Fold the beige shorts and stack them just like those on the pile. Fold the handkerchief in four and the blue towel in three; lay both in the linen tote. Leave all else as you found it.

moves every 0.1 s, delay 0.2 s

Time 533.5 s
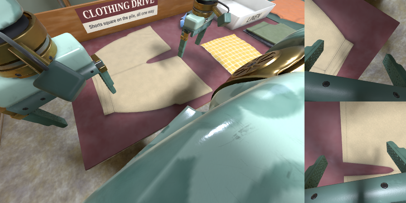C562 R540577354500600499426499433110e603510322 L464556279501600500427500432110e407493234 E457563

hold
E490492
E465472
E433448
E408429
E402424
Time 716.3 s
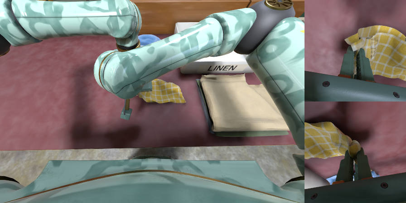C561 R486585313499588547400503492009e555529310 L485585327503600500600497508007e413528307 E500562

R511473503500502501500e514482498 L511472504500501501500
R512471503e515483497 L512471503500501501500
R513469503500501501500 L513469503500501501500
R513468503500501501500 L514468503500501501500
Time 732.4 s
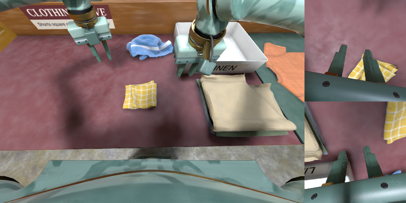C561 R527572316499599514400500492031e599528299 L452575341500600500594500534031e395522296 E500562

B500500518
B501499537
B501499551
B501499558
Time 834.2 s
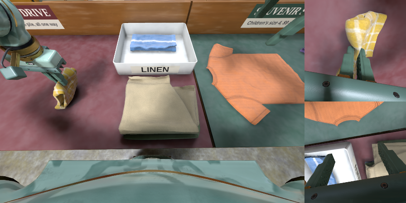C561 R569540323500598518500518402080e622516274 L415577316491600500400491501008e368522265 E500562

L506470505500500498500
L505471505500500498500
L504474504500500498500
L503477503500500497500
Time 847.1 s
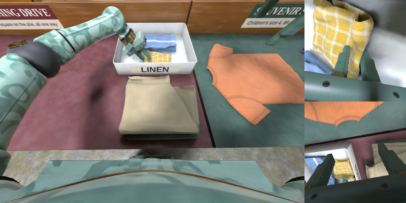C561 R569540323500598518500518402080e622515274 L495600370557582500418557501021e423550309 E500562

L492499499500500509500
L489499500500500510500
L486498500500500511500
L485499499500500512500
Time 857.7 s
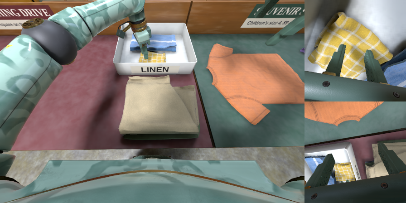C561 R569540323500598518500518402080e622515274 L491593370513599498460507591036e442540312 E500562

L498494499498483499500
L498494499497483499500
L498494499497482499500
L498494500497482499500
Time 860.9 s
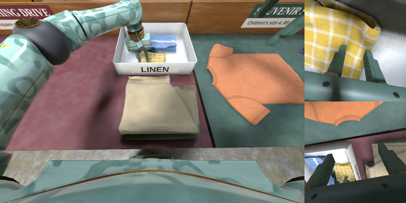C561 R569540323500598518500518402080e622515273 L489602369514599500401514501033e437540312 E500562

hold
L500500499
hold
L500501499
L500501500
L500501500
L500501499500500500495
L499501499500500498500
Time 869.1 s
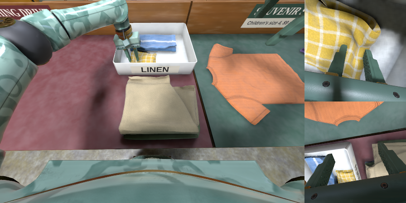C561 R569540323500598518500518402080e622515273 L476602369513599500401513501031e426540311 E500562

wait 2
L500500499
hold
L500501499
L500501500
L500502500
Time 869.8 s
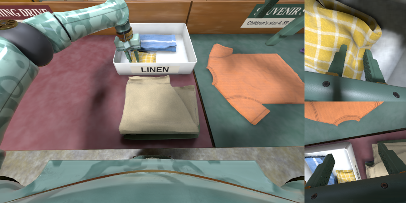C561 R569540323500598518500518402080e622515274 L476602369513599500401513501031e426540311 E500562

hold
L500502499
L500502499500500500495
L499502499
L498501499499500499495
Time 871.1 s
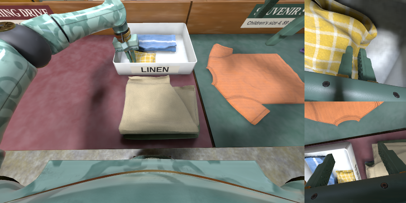C561 R569540323500598518500518402080e622515274 L474603369515599500401515501008e423541310 E500562

hold
L498502499500500499500
L499502499
hold
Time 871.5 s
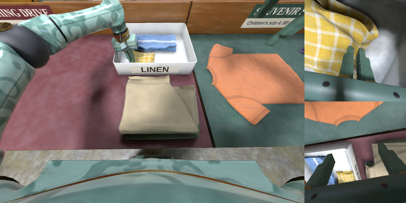C561 R569540323500598518500518402080e622515274 L473603369516599500401516501008e422541310 E500562

hold
L499501500
hold
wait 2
L500501499500500500505
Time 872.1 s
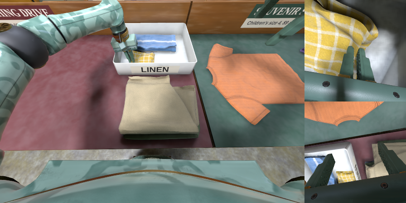C561 R569540323500598518500518402080e622515274 L473603369517599500401517501007e422542310 E500562

L501501499500500500495
L500501500500500501494
L499501500
L499500499
L498500499
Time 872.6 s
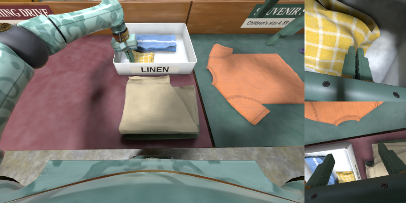C561 R569540323500598518500518402080e622515274 L473602369516599500401516501004e422541310 E500562

hold
hold
hold
L498499500499500500510
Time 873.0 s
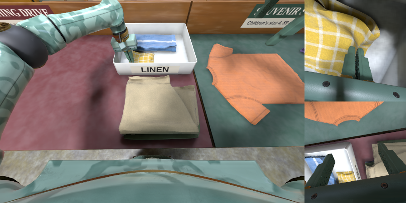C561 R569540323500598518500518402080e622515274 L473602369516599500401516501004e422541310 E500562

L495498500499500500520
L494499500
L495500500
L497501500500500499500
L499503500500500498500
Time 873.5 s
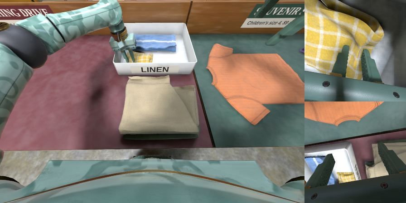C561 R569540323500598518500518402080e622515274 L471602369516599500401516501024e421541310 E500562

hold
L499503499
hold
hold
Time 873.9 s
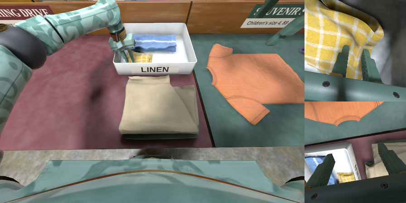C561 R569540323500598518500518402080e622516274 L470602370518598500402518501023e420542310 E500562

hold
L501503500
L503502500
L506502499
L508501499
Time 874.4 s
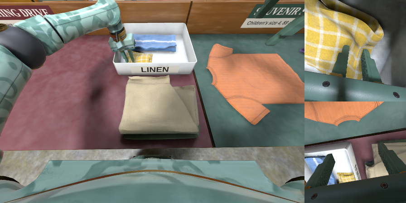C561 R569540323500598518500518402080e622515274 L471602370517598500402517501024e421542310 E500562

L508501499
L509500500
L510500500
L510500500
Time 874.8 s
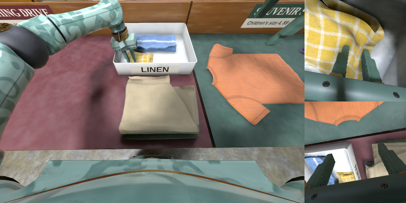C561 R569540323500598518500518402080e622515274 L473602369517599500401517501024e423542310 E500562

L510500499
L510500499
L509500500
L508500500
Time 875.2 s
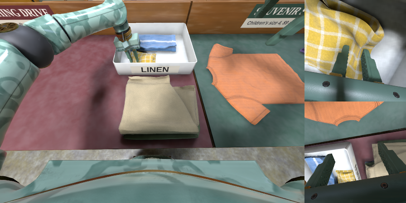C561 R569540323500598518500518402080e622515274 L478602369517598499402517501024e426542311 E500562

L508500499
L507500499
L506500500
L505500500
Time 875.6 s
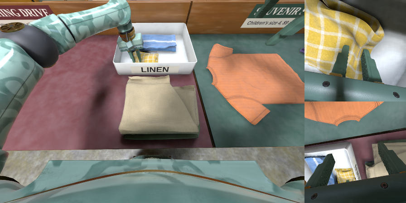C561 R569540323500598518500518402080e622515274 L481602369517598499402517501024e429542311 E500562

hold
L501500499
hold
hold
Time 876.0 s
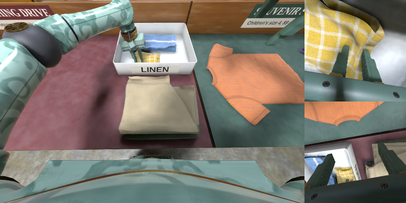C561 R569540323500598518500518402080e622515274 L483602369517598500402517501024e430542311 E500562

L500497500
L500492500
L500487500
L500484499500500500506
L500485499500500502500
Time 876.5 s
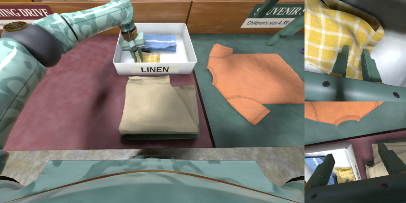C561 R569540323500598518500518402080e622515273 L483600369517598500402517501024e430540311 E500562

L501486499500500504500
L504485499500500504500
L506483499500500504500
L510482498500500505500
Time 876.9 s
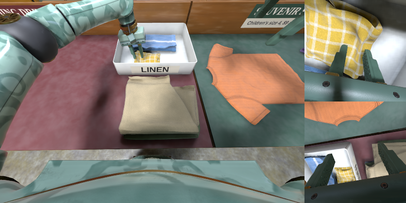C561 R569540323500598518500518402080e622515273 L483593369514599500401514501030e432536311 E500562

L514484498500500505500
L518485497500500504500
L519487497500500504500
L520488497500500505500
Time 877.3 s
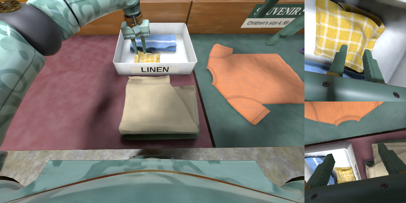C561 R569540323500598518500518402080e622515274 L488587369508600499400508501030e440532312 E500562

L520491497500500505500
L519493497500500504500
L517494497501500504500
L515494498501500505500
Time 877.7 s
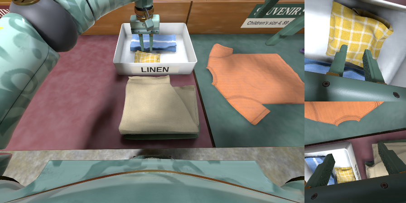C561 R569540323500598518500518402080e622515274 L496583367501600499400501501030e453530310 E500562

L512496498500500504500
L507498499500500502500
hold
hold
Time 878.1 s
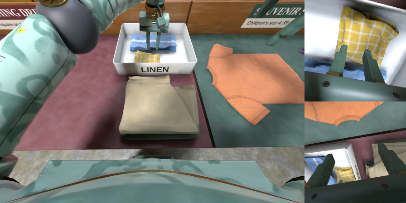C561 R569540323500598518500518402080e622515274 L502581367495600499400495501030e463530307 E500562

hold
L499491498500500499540
L497483497500500498540
L492478495500500497534
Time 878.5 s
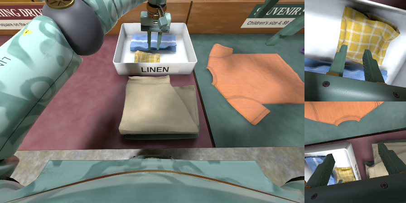C561 R569540323500598518500518402080e622515274 L502581367495600500400495501031e462529307 E500562

L487478492500500497500
L482479489500500497500
L478479486500500497500e456481502
L474480484e455482498
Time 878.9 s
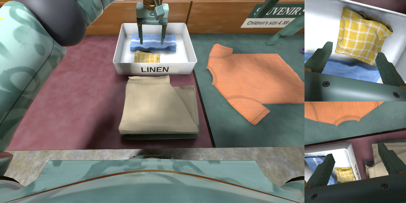C561 R569540323500598518500518402080e622515273 L498572364499600500400499501080e449524310 E500562

L471481483499500498500
L469482482499500497500
L467483480499500497500
L466484479499500497500
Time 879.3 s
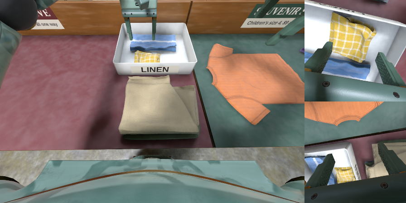C561 R569540323500598518500518402080e622515273 L487564358503600500400503501080e430517309 E500562

L466485479499500497500
L466487480500500497500
L466488480500500497500
L466488480
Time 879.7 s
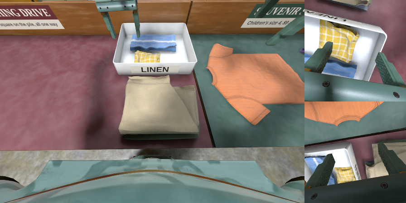C561 R569540323500598518500518402080e622515273 L471557349508600501400508501080e411514303 E500562

L467489481499500498500
L469491482499500497500
L471492483499500497500
L474493485499500498500
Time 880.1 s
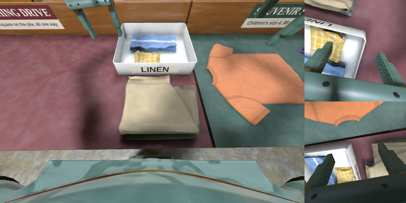C561 R569540323500598518500518402080e622515274 L457552341512599501401512501080e396513295 E500562

L477494486499500498500
L480495488499500497500
L482495490
L490497493500500499500
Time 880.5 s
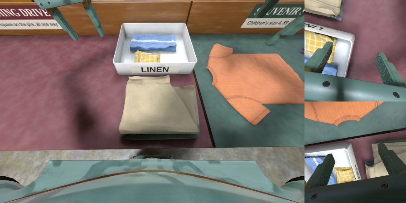C561 R569540323500598518500518402080e622515274 L447550336516599500401516501080e387514288 E500562

L497499497
hold
hold
hold
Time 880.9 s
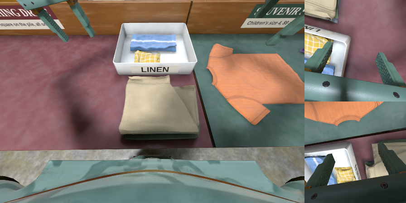C561 R569540323500598518500518402080e622515273 L445549334517599500401517501080e385514285 E500562

hold
hold
hold
hold
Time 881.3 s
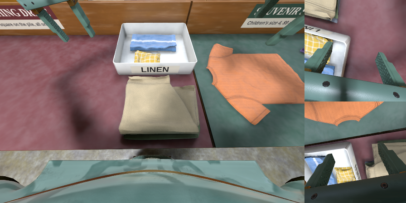C561 R569540323500598518500518402080e622515274 L445549334517599500401517501080e385514285 E500562

hold
hold
hold
hold
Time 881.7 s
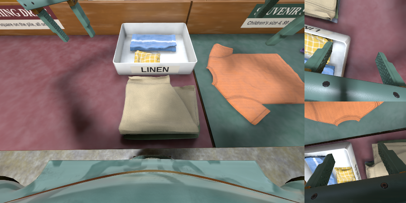C561 R569540323500598518500518402080e622515274 L445549334517599500401517501080e385514285 E500562

done
